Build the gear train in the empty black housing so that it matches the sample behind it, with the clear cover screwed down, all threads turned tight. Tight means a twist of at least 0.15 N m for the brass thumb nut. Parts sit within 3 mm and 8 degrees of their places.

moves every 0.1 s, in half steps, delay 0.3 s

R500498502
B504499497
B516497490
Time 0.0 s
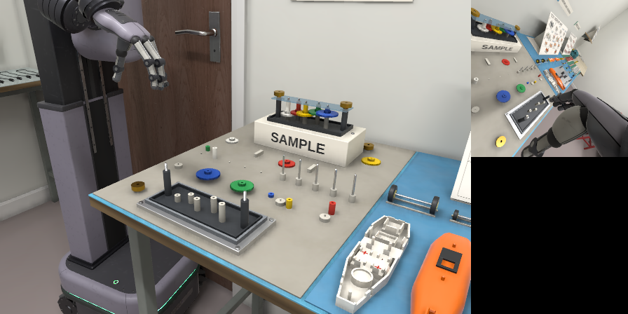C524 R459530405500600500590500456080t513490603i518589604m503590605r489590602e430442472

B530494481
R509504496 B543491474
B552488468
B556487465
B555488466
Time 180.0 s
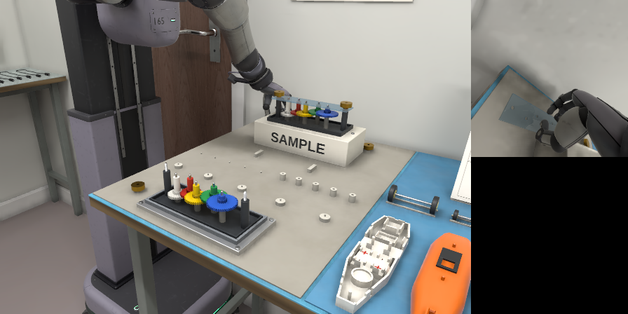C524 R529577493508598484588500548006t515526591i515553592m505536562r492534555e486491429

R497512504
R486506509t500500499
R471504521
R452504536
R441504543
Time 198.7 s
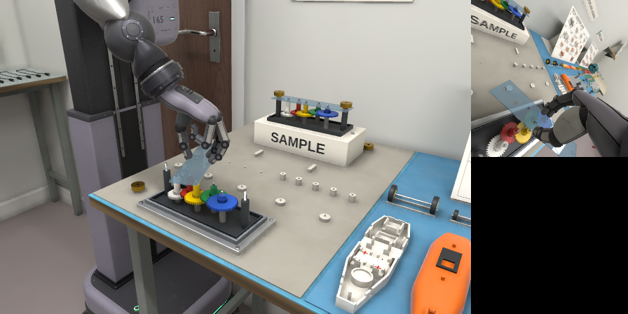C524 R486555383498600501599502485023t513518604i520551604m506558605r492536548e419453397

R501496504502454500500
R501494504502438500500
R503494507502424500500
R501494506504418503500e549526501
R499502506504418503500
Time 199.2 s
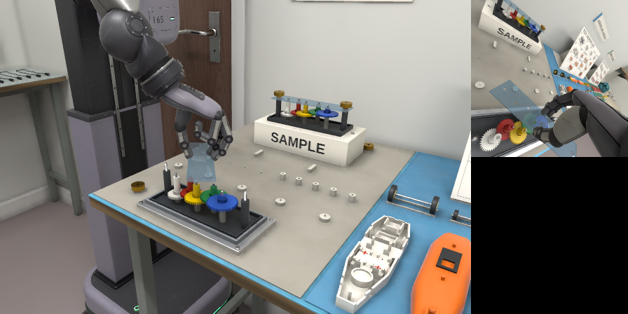C524 R487553382499600500599501512023t513518604i520551604m506558605r492536548e439445405

R499512504504420501500
R499524504502432500500
R502534502502446500500
R502528502502468500500
R500516502500484500500
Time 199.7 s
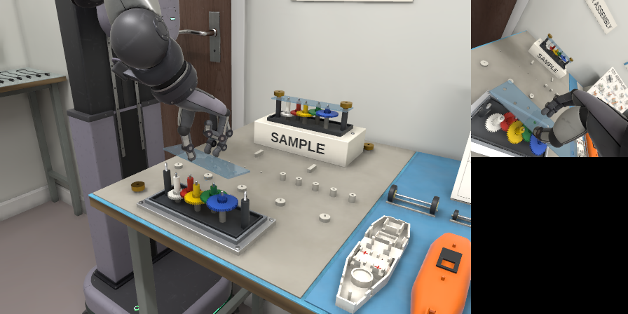C524 R487554383497600501577501564023t513518604i520551604m506558605r492536548e450451405

hold
hold
hold
R502498502502500500500
R500498500504500503500
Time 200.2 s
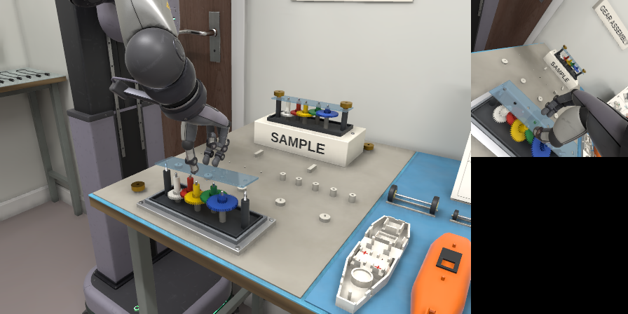C524 R487558383497600501563501578023t513518604i520551604m506558605r492536548e454457403

R500498500506498503500
R500498500507498505500
R500498498507498505500
R500498498507498505500
hold
R498498500506500503500
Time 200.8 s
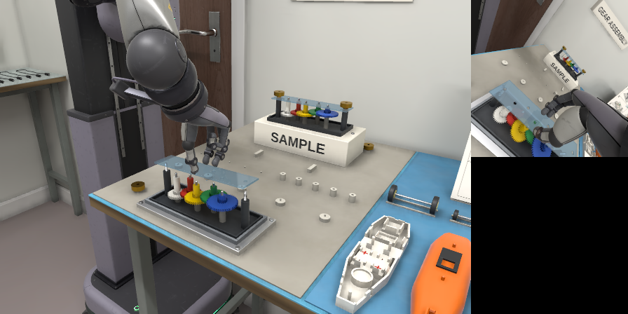C524 R487558383495600504562500578023t513518604i520551604m506558605r492536548e455459403

R500498500504500503500
hold
R500498502
hold
hold
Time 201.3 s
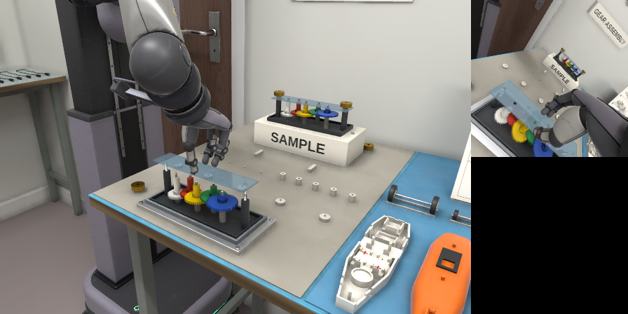C524 R487558382492599509562498579023t513518604i520551604m506558605r492536548e456461403

hold
R500504502
R500508502
R500510502
R500510502
R502508502
R502506502
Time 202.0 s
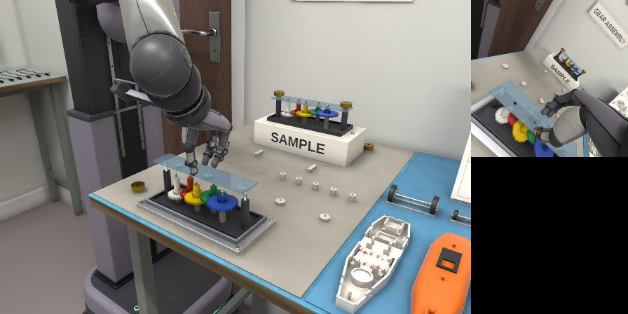C524 R487559382492599509562498579023t513518604i520551604m506558605r492536548e457462402

hold
hold
R499500504
hold
hold
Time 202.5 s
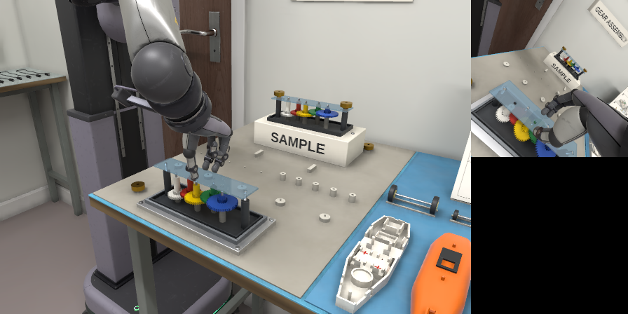C524 R487561382492599509562498579023t513518604i520551604m506558605r492536548e457463402

R500498502
R500500502
R500504502
R500506502
R500510502
R500510502
R500510502500500498500
R500508502
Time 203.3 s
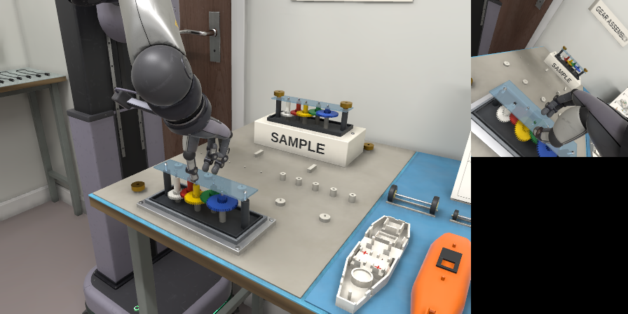C524 R487562382492599509562498579023t513518604i520551604m506558605r492536548e457464402

R500504502
R500500502500500500500
hold
hold
Rr500501499
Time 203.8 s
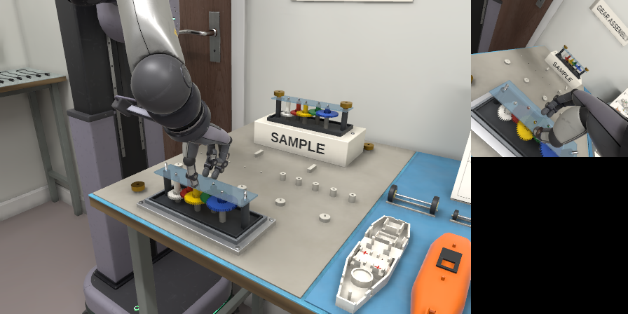C524 R487564382493599509562497579023t513518604i520551604m506558605r492536548e457466401

Rt500504499i500505501m499498499r500500501
Rt500496500i500513502m500506500r500499504
Rt500490500i500519501m500512500r500498508
Rt500489501m500512500
hold
Rt500497500
hold
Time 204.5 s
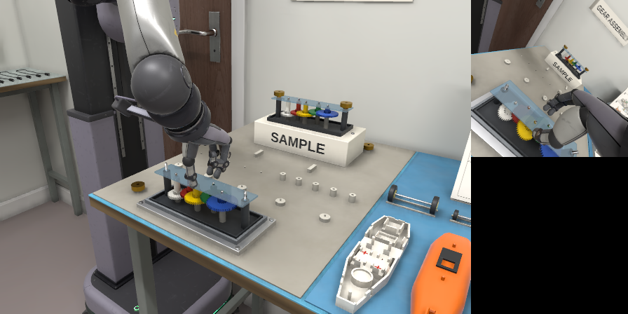C524 R487564382492599509562497579039t513513604i520565606m505566606r492534553e457466401

R500496502
R497484506e490486500
R490470510t500505500i500495500m500496500
R464466526496500497500t500506500m500495500
R435474542495498495500t500505500i500495500m500495500
R411488558493498495500i500499500m500499500
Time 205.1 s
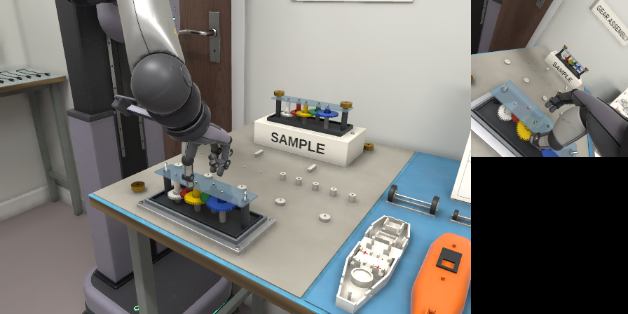C524 R487563382492599509562497579049t513508604i520570605m505571605r492534555e457465401

R395498567493498495500t500507499i500497500m500497499r500500499e433444501
R390506572493498495500t500501500i500499500m500499500r500500501e425452498
R390512574493496493500t500505500i500497500m500496500r500500499e420464493
R401532568493496493500t500497500i500501500m500500501r500500501e440492486
R417550559493496495500e459516480
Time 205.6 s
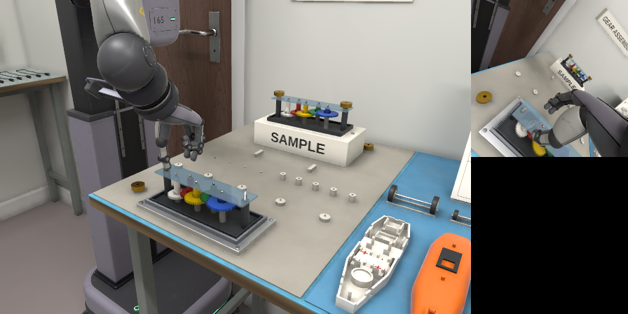C524 R474559390495600505561499579038t513514604i520565605m505566605r492534555e448453403

R444558538t500497500m500501500
R470554521
R488536510
hold
hold
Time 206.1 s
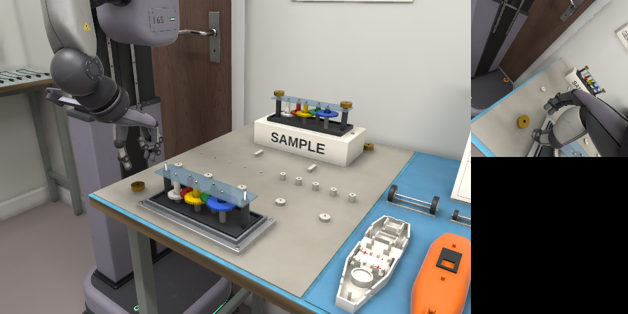C524 R454567403500600500559500580037t513514604i520565605m505565606r492534556e436452399

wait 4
R500498500
hold
hold
R502514500
R502528500
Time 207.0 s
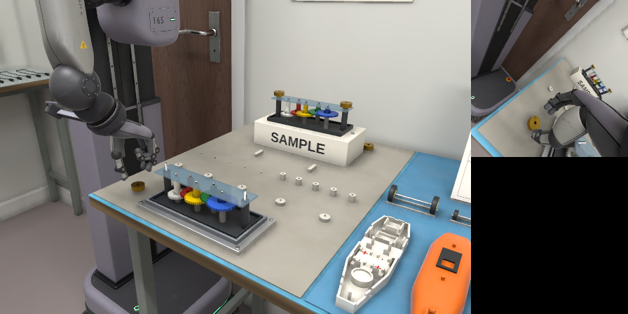C524 R453571404500600500559500581038t513514604i520565605m505565605r492534556e436456397

R502540500
R502540500
R500528500
R500514502
hold
Rt500504500i500496500m500495500
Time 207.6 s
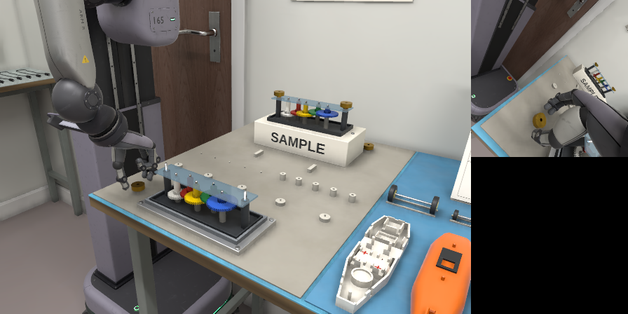C524 R453577403500600500559500581038t513514604i520565605m505565605r492534556e436461395

Rt500505500
Rt500505500i500495500m500495500
Rt500504500i500496500m500495500
Rt500504500i500496500m500495500
Ri500496500m500495500
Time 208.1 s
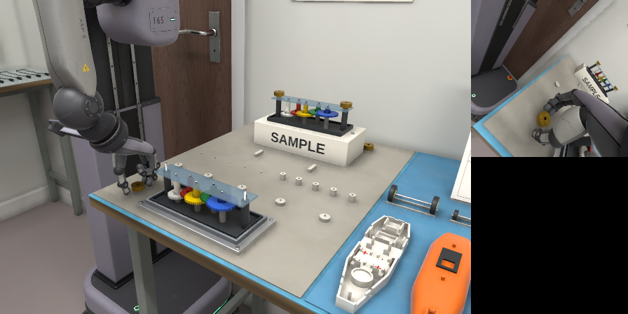C524 R453579403500600500559500581032t513517604i520562605m505561605r492534556e436463394

Rt500504500i500496500m500494500
Rt500504500i500496500m500497500
Rt500499500i500496500m500500499
Rt500501500i501500500m500498499
Rt500508498i500498499m500494498r500500499
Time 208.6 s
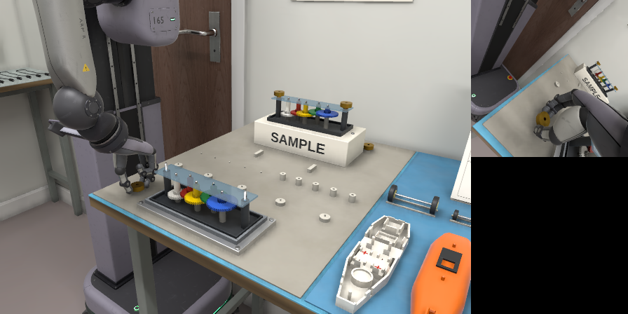C524 R453579403500600500559500581022t513521604i520556605m505555606r492534556e436463394

Rt501515496i499496498m500492497r500500497
Rm500493498
R502490502i499495499
R502482502i499494499r500500498
R502474502t500511497r500500498
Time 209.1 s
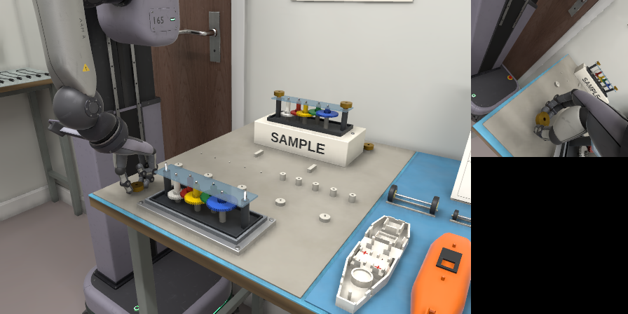C524 R453579403500600500559500581019t513522604i520555605m505554605r492534555e436463394

R500470502r500500498
R500476502
Rr500500498
hold
hold
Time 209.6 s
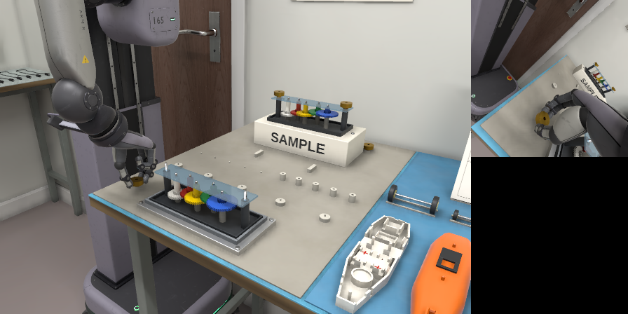C524 R453576403500600500559500581018t513523604i520555605m505553606r492534551e436459396

Rr500501498
hold
R506492499500498500500
R513480494500492500500
R527460487500482500500r500501499e527474519
R543438480500472498500e544462533
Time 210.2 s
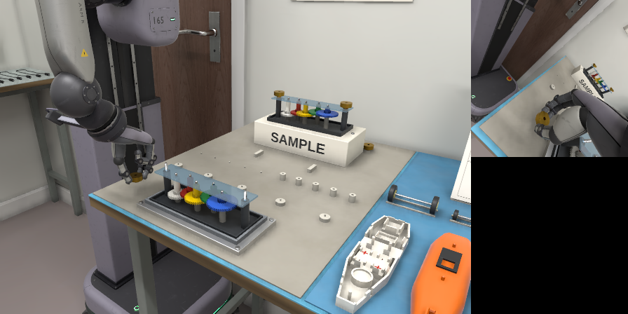C524 R453574403500600500559500581018t513523604i520555605m505553606r492535548e436458396

R556420472502462498500e570458550
R563410470502458498500e578460558
R561418469502456498500e578472558
R554440474502460498500t500513497i499493498m499492497e565490543
R538472481502464498500t501515496e554510527
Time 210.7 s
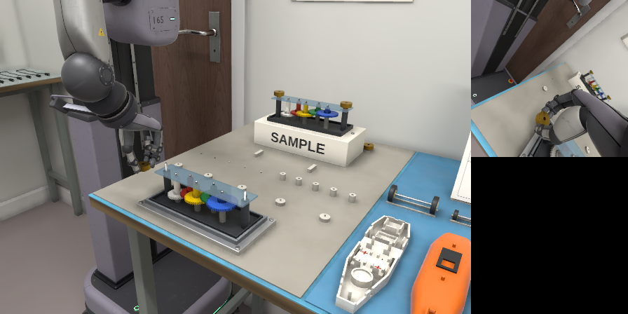C524 R459565400501600501547499588018t513523604i520555605m505553606r492536547e444452401

R522502490502472498500t501513497e546524513
R511516496500482500500t500511497i500494498m500494497e537526507
R504514501500490500500
hold
Rt500512497i499495499m500494498
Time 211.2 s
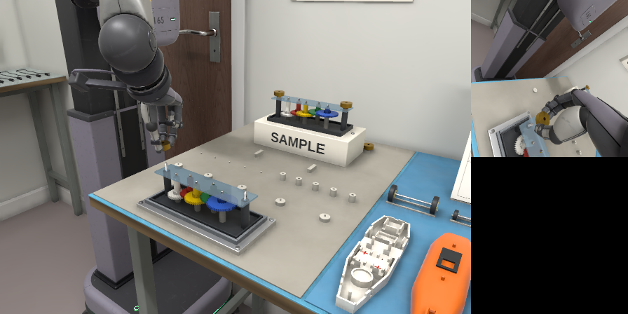C524 R469555395501600502521497598018t513523604i519554605m504553606r492536547e457451410

hold
hold
hold
R502508502498500502500
R502516502497500504500
